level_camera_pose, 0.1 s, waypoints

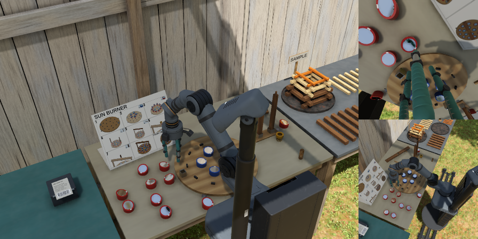R -79 1329 1408, 1 100 -1, -45 1 89, 67. Base. Camera 1409, -3 62 79, 100 4 0
R480832602501600499455501589067 B500500500

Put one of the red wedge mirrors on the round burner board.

R467835600500600500433500574067
